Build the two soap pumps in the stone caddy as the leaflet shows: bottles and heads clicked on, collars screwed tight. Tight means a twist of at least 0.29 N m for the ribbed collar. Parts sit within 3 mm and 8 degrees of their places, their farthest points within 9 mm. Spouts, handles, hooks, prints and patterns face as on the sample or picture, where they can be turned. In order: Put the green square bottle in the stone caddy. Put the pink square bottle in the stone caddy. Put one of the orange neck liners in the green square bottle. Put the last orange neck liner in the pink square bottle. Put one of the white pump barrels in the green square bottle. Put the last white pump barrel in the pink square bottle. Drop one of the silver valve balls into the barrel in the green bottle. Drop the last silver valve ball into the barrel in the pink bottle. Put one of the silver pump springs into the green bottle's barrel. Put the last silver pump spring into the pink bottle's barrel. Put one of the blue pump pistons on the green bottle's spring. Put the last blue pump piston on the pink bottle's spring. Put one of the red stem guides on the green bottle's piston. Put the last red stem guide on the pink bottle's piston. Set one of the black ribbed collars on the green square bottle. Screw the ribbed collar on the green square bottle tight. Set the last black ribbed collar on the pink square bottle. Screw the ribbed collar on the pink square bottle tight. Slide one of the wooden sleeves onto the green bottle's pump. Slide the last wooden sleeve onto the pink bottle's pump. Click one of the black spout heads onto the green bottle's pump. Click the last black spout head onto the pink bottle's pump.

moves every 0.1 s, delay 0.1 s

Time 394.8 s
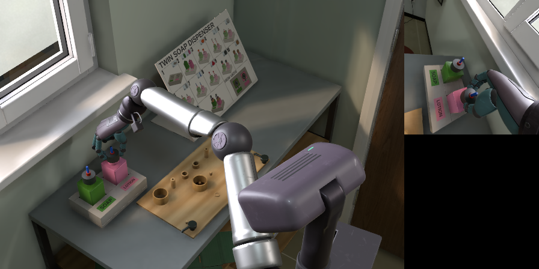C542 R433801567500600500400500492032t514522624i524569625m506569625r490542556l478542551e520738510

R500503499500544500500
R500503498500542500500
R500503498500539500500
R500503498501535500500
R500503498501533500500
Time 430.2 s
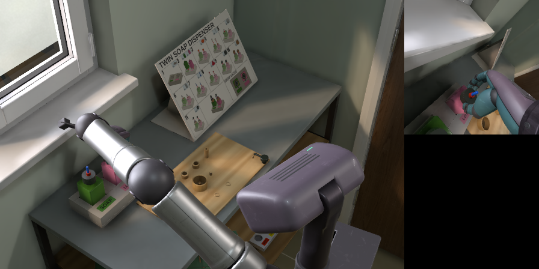C542 R434802567500600500533500594035t516520625i524570625m507570625r490542556l478542551e475728468

Rr500498506l501497503
Rt499497500m500504500r500499505l501498505
Ri499501500r500499503
R501500499500495500500r500500502l500500502
R500502498499486500500r500500502l500500502
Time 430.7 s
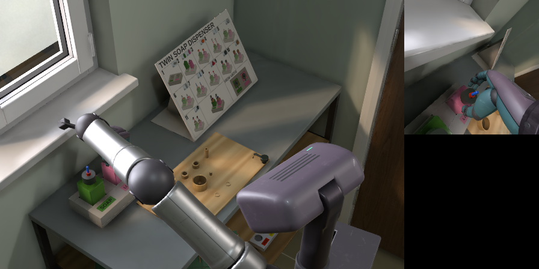C542 R434803567500600500533500594049t515514624i524579625m507579625r490541561l479539555e475728468

R500502498499472500500r500500502
R500499499500457500500r500500502l500500502
R501497500500448500500r500500502l500500502
R501496500500445500500r500500502
R501496501500446501500r500500502l501500502
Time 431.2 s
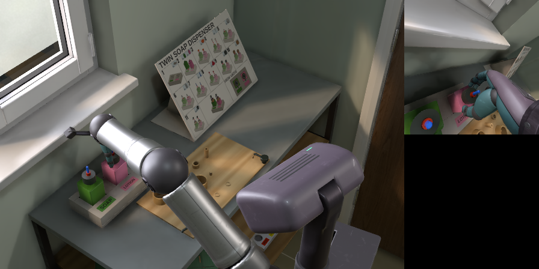C542 R433803566500600499490501599049t515515624i523578625m507578625r490541564l478539558e485720471

R501496501501449501500
R501496501501450502500
R502496500500449502500
R502497500500445501500
R503498500500440502500
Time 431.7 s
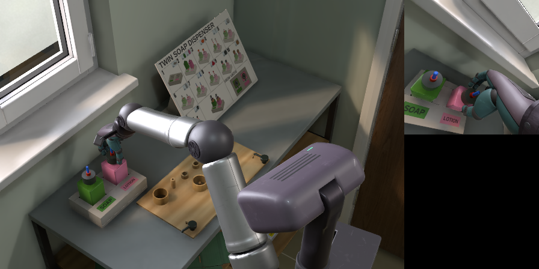C542 R433803566502600500424502565049t515515624i523578625m507578625r490541566l479539560e510718489

R502499499499436502500
R502499499499435502500
R502499499499442502500
R502499499499455501500
R502499499499471501500
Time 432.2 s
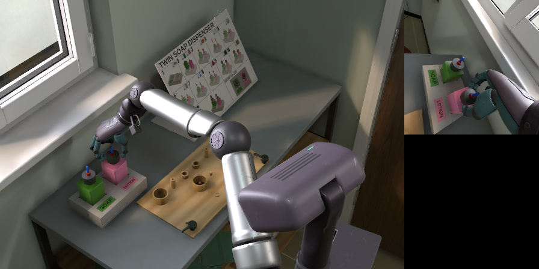C542 R433802566501600501402501482049t515515624i523578625m507578625r490541566l479539560e518738509

R501499498499485500500
hold
hold
hold
hold
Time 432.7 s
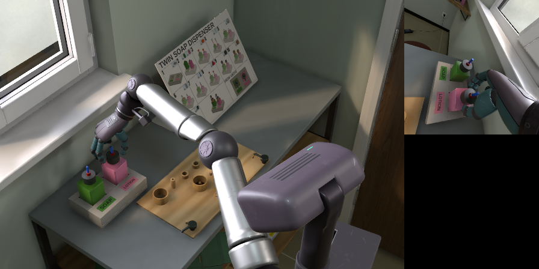C542 R434802566500600500410500457049t515515624i523578625m507578625r490541566l479539560e512748513

hold
Rt500505500i500495500m500495500
R500499499
Rt500505500i500495500m500495500
Rt500505500i500495500m500495500
Rt500504500i500495500m500495500
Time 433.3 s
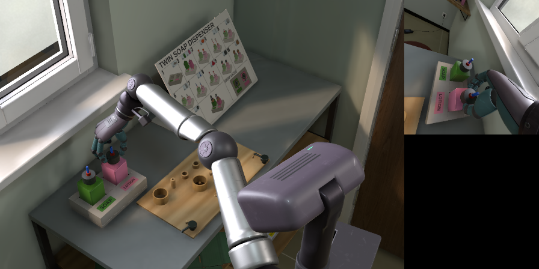C542 R434802566500600500410500457038t515519625i523573625m507573625r490541566l479539560e511748513

R500499499t500501500i500495500m500495500
Rt500501500i500499500m500499500
Rt501509498i500497499m500497498r500500499l500500499
Rt501517496i499494498m499494497r500500497l500500497
Rt501521495i499491498m499492497
Rt501519496r500500497l501500497
Ri499491498m500491498r500500497l501501497
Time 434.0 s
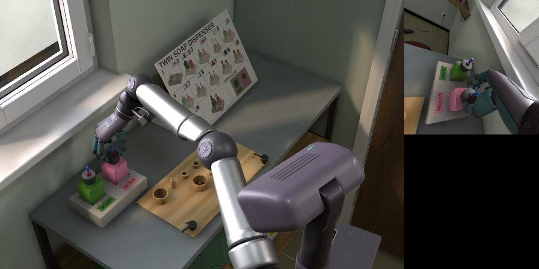C542 R434802567500600500410500457032t515522624i524570625m506570625r490541564l479539557e511748513

R500499498500503500500
R500500498500507500500r500500497l500500498
R501502499500514500500t502519495r500500497l500500498
R501503499500522500500
R501504499500529500500r500501497l500501498
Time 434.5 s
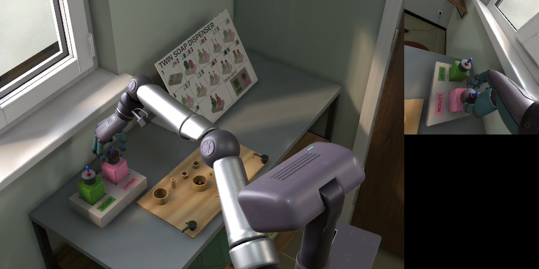C542 R433802567500600500407500463032t515522624i524569625m506569625r490540559l479540554e513746512

R501504499501533500500
R501504499501535500500
R501504499500535500500
R501504499500536500500r499501499l500501499
R501503499500536500500
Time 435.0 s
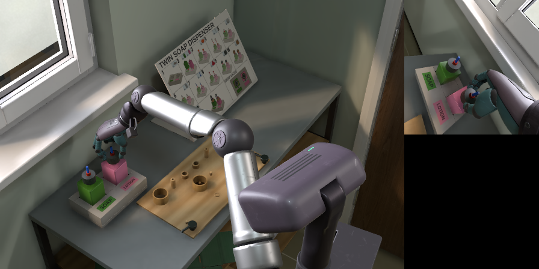C542 R433803567500600500400500509032t515522624i524569625m506569625r490541557l479541552e520731505

R501503499500536500500
R501503499500535500500
R501503499500535500500
R501503499500534499500
R501503499500533499500
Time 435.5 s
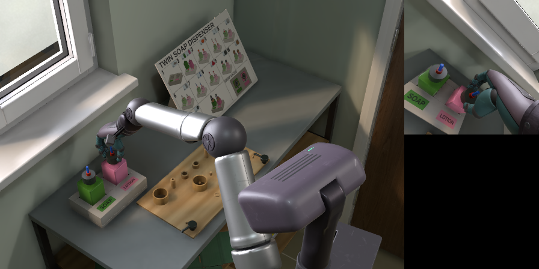C542 R433803567500600500418500557032t515522624i524569625m506569625r490542556l478542551e513719493

R501503499500532499500
R501503499500532500500
R501503499500532500500
R501503499500533499500
R501504498500534499500
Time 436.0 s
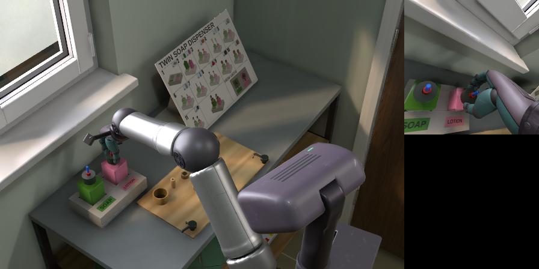C542 R433803567499600500453500588032t515522624i524569625m506569625r490542556l478542551e498716479

R501504498500535499500
R501504498500536499500
R501504498500536499500e466522486
R501504498500535499500
R501504498500530499500
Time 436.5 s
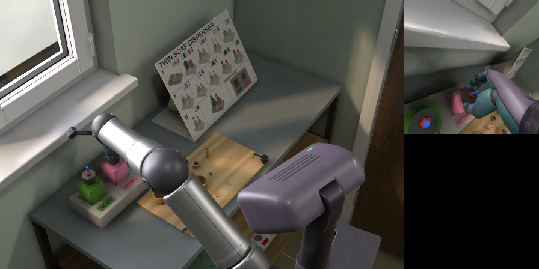C542 R433803567499600500501500600032t515522624i524569625m506569625r490542556l478542551e482722469

R501504498500524499500
R501504498499516499500
hold
R501504499499504500500
hold
